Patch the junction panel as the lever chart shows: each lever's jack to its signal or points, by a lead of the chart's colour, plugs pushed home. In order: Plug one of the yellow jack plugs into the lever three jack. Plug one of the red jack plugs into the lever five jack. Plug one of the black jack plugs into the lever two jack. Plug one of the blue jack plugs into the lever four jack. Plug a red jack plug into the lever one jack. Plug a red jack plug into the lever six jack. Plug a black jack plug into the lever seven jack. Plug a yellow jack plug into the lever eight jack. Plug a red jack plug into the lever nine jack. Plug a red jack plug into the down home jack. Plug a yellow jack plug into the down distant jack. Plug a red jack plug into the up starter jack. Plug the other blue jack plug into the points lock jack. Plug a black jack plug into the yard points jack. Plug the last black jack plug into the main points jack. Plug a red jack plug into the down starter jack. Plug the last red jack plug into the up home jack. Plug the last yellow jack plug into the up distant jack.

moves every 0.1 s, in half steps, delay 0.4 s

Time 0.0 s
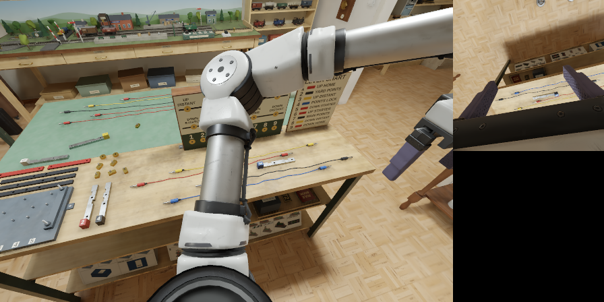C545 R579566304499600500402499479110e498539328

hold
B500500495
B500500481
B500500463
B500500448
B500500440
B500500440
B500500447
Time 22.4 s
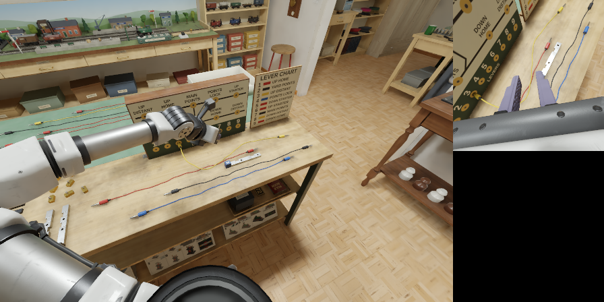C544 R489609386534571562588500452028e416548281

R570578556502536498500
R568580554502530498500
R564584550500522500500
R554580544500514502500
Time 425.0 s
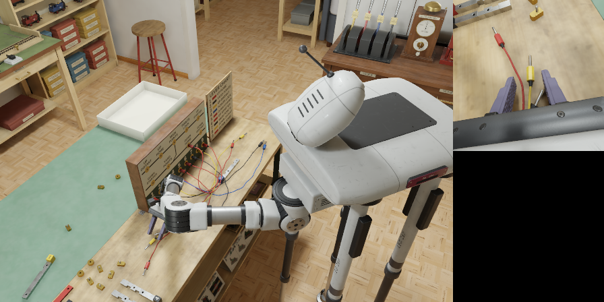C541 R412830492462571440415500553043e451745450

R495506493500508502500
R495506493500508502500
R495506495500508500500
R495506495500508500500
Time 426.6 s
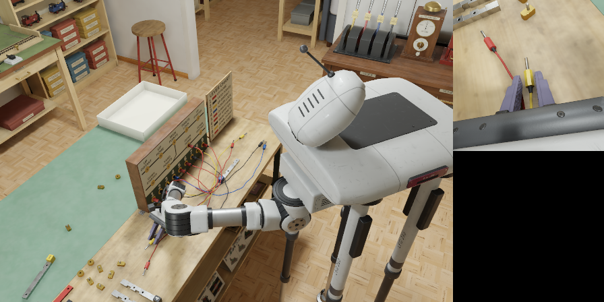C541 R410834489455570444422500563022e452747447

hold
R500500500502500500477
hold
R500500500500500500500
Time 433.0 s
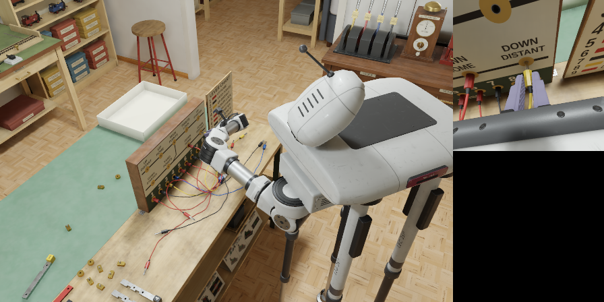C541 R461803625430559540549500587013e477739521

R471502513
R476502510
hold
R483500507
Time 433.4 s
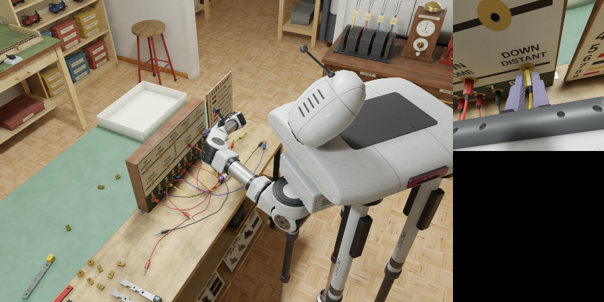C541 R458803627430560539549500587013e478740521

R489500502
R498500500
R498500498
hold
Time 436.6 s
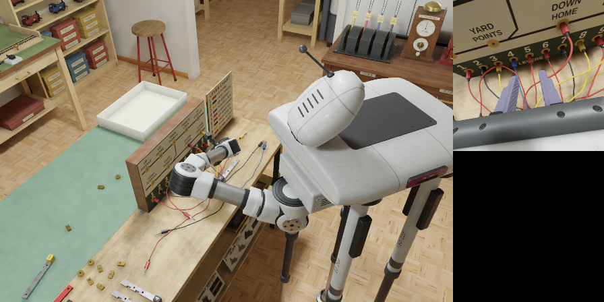C541 R454798569436566539552500586034e456725472

R476572401497500495500e508532408
R480576417e506542428
R483574434e503542444
R489556456e502534462
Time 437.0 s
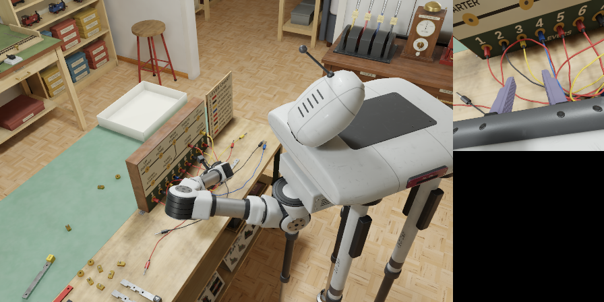C541 R448811542439569538552500585044e455727449

R494534475500500500500e502524476
R498516489e501514492
Re500504500
hold
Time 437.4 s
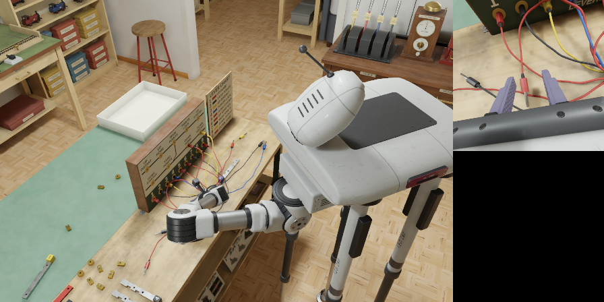C541 R444826525440571537553500585044e456735433

hold
R498500500500500500479
R496502501
R494504501
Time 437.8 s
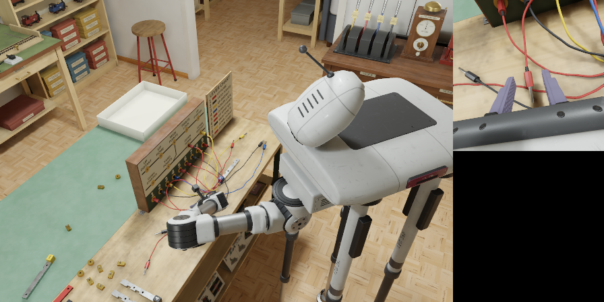C541 R444829523440571537553500585044e457739430

R493506503500502500500
R493506503
R493506503
R493506503
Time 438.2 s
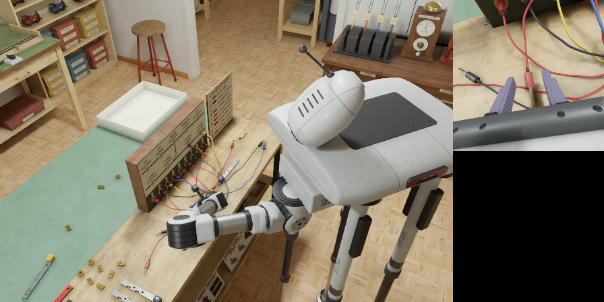C541 R443830523440571537553500585044e457738430

R493506503
R493508503
R496510501
R498510500500502500500
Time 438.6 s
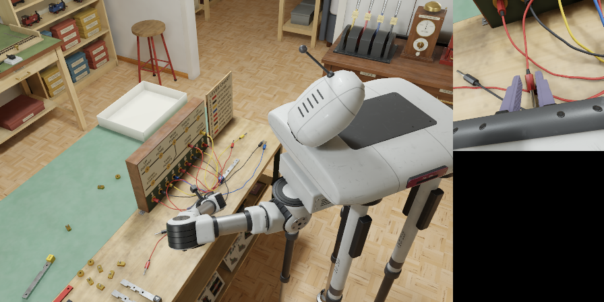C541 R442831524440571538553500585023e456739430

R500510500
R500512500
R500512500e497504504
R500512500
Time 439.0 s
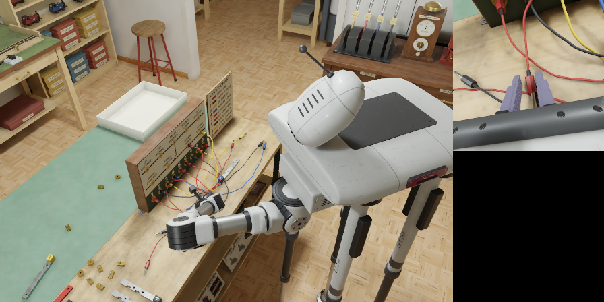C541 R441833524440571538554500584023e456741430

R500512500
R500512500
R500500500
hold
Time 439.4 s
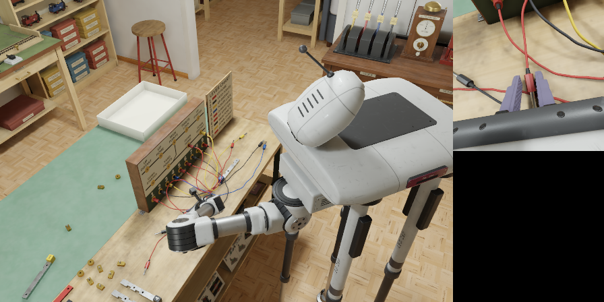C541 R441835524441571538554500584023e456743430

hold
hold
hold
hold
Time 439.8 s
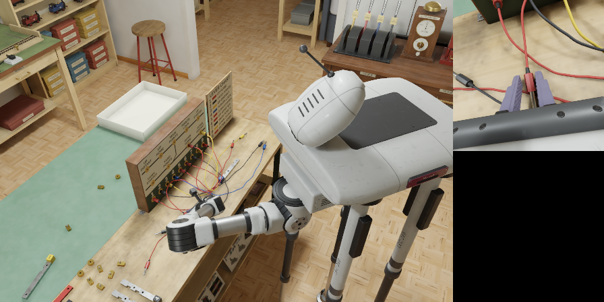C541 R441836524440570538554500584023e456743430

R500500500500500500477
hold
hold
hold
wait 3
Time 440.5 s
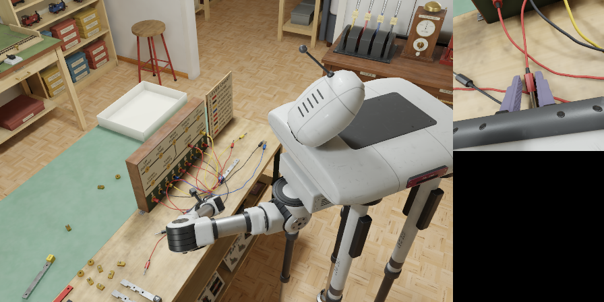C541 R441836524440571538554500584023e456743430

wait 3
R500492500
R500486500
R501474496500502500500
R500468490496506497500
R499472469491518490500e528446456
R501480447487532484500e545438427
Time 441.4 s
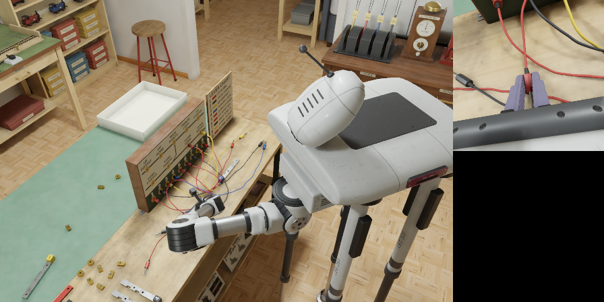C541 R441835524440571538554500584013e456743430

R501486435485542481500e555428426
R503490436485546483500e552414454
R504496440484546487500e545410487
R503496448486546489500e535406520
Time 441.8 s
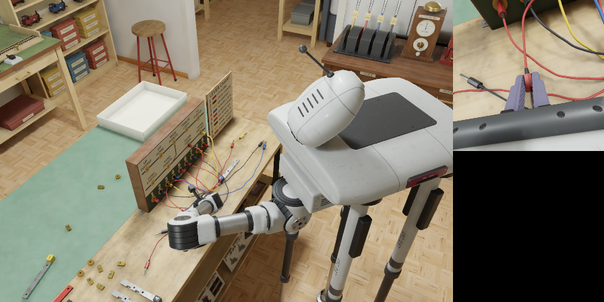C541 R441830523443572539557501582013e459735426

R502498464491538494500e522420538
R500500476494530497500e511452530
R501504482494526497500e507482507
R499502482496524499500e507498493
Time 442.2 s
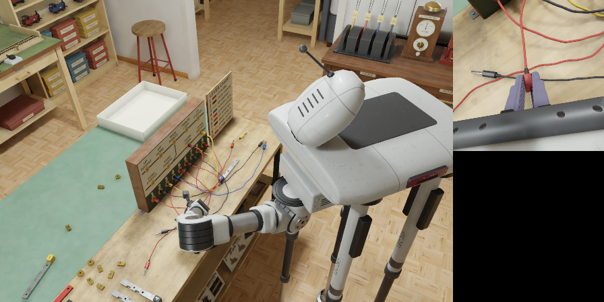C541 R442827508468583545581500558013e469719415

R499502482496526499500e506512477
R501502484496528499500e507544446
R502504486498528500500e509574422
R501504480498532500500
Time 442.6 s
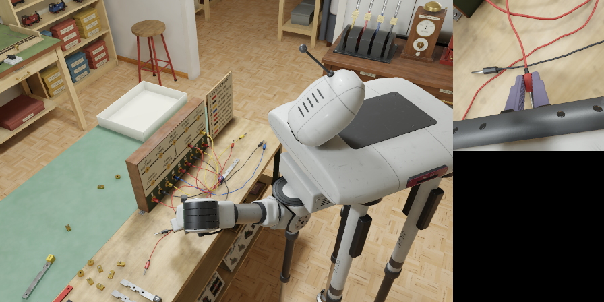C541 R442827502481587546593500538013e473708420

R500504474498542500500
R500506474498546500500
R502512476498542500500
R501520482498532502500
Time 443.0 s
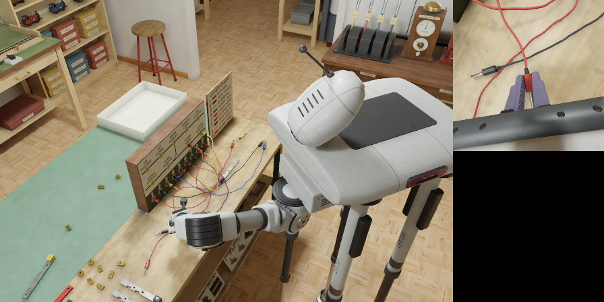C541 R442828498490588547598500519013e474716410

R499526492498518502500
R500524498
R500516500
R500508500500500500512
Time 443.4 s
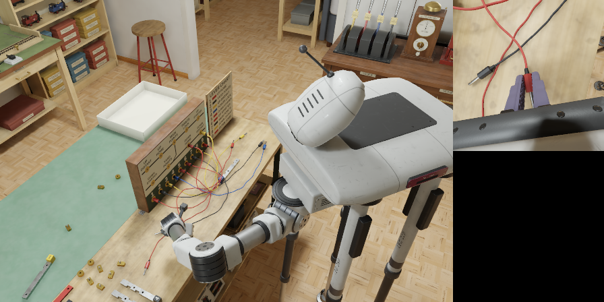C541 R442829493505589546599500489013e477732398

R500504500
hold
hold
hold
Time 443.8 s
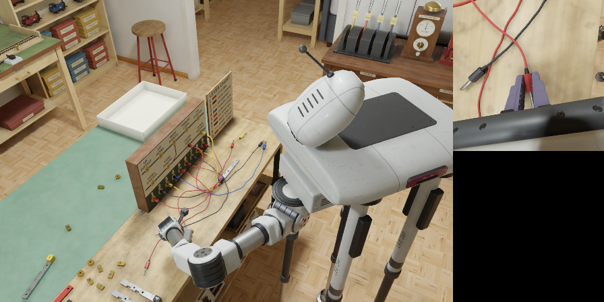C541 R442834492509589545598500481013e476736398

hold
R500492500
R500474500
R496456499498490500500
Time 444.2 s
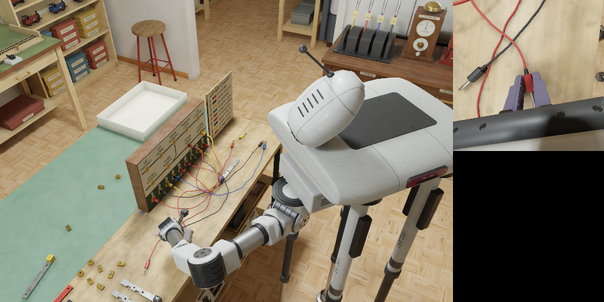C541 R442834492509589545598500481023e476737398

R488442500496474501500
R480442501494458501519e518442503
R476456500492446499500e511466504
R472470499490440498500e506486499
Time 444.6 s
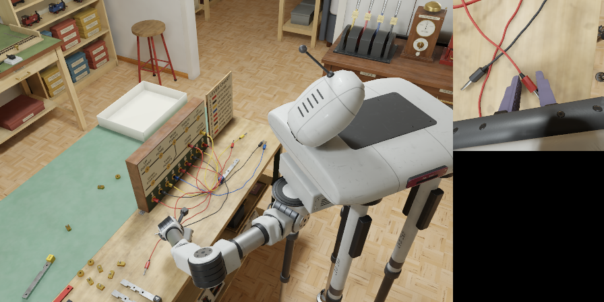C541 R442833492509589545598500481025e476735398

R469474501490440498500e498502502
R471474501492438497500e494518499
R471474501493438495500e489514506
R471476501493438495500e484494520
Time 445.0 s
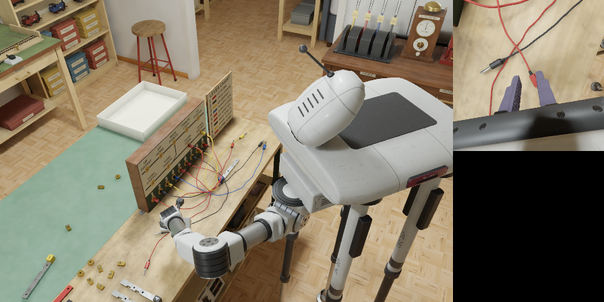C541 R438821492496591541600500509025e479725399

R471474501493438495500e480498523
R472474499493438493500e480498525
R474476500495438493500e479490531
R478480500495440493500e477504527
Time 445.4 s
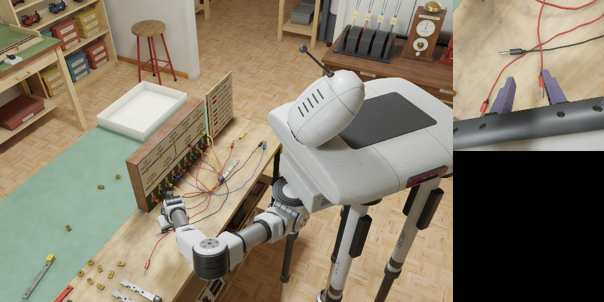C541 R432815492482594530586500551044e478727399

R482482501497438495500e478510525
R489490502500438500500
R498496502501438504500
R510502502501440508500e486496520
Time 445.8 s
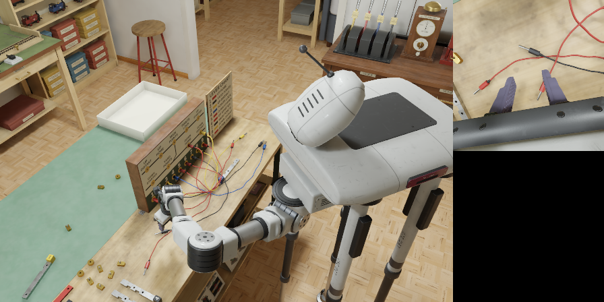C541 R426810492476596516555500583044e474725404

R518510501500440512500e481520519
R526518502499442518500e477516529
R538528502496444524500e472504548
R546532502491444527500e463506565
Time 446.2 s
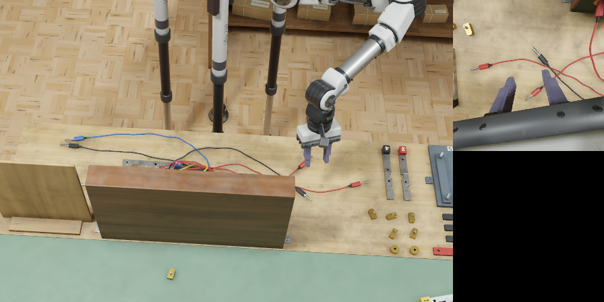C556 R578870488507596473404500473044e631788567

R475536544482444477500
R475538544483446475500
R475542544486446472500e417524410
R480546535489448475500e417536417
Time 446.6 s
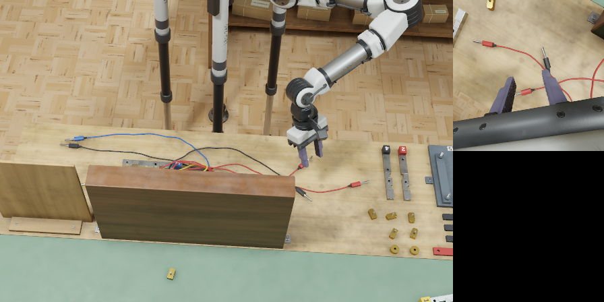C556 R575874493528592471427500432044e627790560

R489550522494452478500e430548434
R496548512497460483500
R499536504498472489500
R499520502499486494500
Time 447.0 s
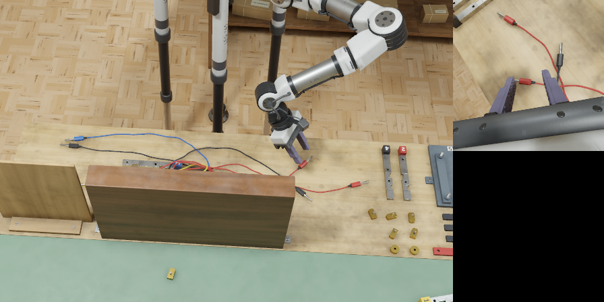C556 R570880501551582474455500411044e614794543

R499508502500494497500
hold
hold
hold
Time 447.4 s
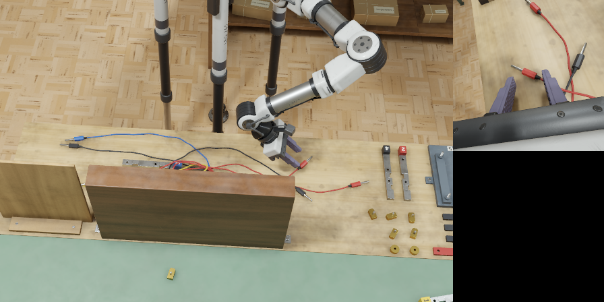C556 R568890505569572490485500401044e602804532

R501500498500496500500
R502500497500490500500
R502502497502482501500e491494496
R504502495502476501500e483484493
R505500494500470500500
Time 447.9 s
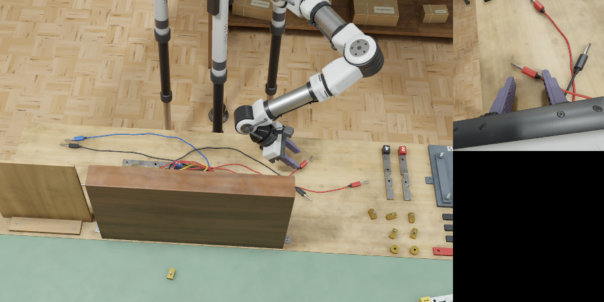C556 R568892505571570492490500401044e601805531

R504500495500470500500e488498493
R505502496500472500500e509530501
R506500495500476500500e537588514
R505500496502482501500e540594519
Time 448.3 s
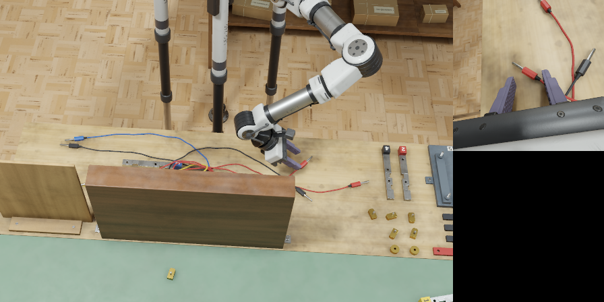C556 R569892505571571500499500400044e600804530

R504500498500488500500e519558514
hold
hold
R500504500
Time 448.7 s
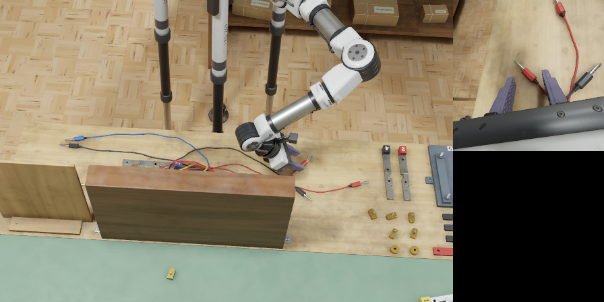C556 R570892503569571516522500402044e602812531

hold
R500500500500500500491
R502502501
R505504504
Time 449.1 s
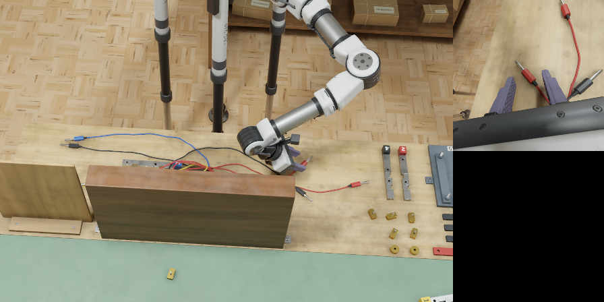C556 R570892503568571519527500404044e604820532

R508506503500502500500
R506506502
R506506502e498492499
R506508502500502500500e497488498
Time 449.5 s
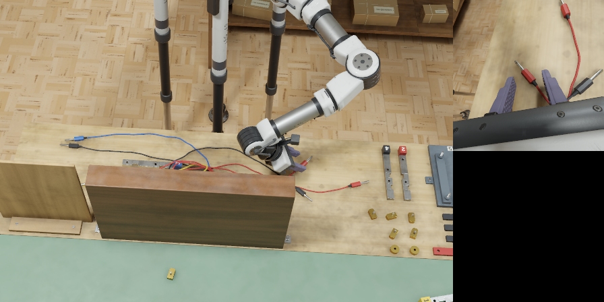C556 R570892503568571519527500404039e604820532

R506506502e498488499
R506506502e498492499
R504508501e498498499
R500512500
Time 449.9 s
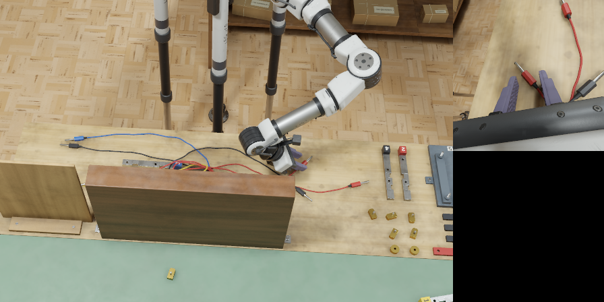C556 R572893504568571519526500403035e605819533

R500512500
R500512500
R500512500
R500512500
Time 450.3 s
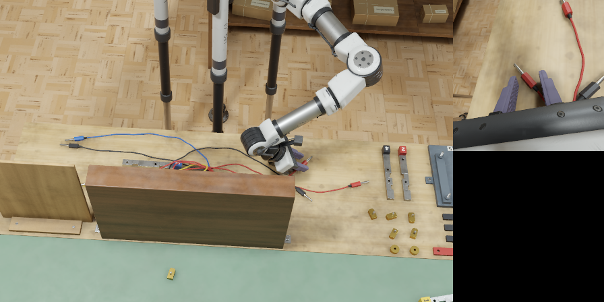C556 R573895504568571518525500403035e605818533

R500512500
R500500500
hold
hold
